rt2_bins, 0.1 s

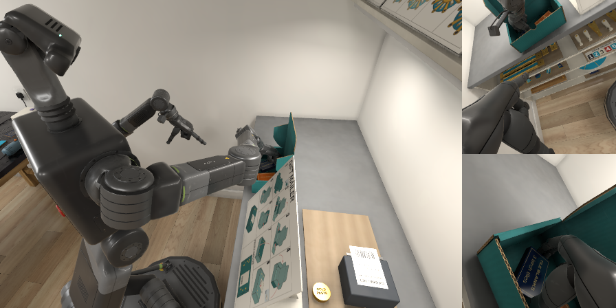R 630 -87 840, -5 -13 -99, 95 -32 0, 78, tips 15 0 124, 24 93 125, 6 93 125, -10 43 56, -22 42 51. L 380 209 952, -19 15 -97, -75 62 24, 94, tips 15 17 121, 27 -144 96, 5 -40 64, -10 -38 58, -21 -38 55. Base. Camera -47 -593 1606, 51 57 -64, 72 -69 -4

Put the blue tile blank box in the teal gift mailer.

0 128 128 128 128 128 128 27 128 125 128 128 132 128 128 131 128 128 127 129 128 128 128 128 128 128 128 128 128 5 128 128 128 128 128 128 128 128 128 128 128 128 128 128 128 128 128 128
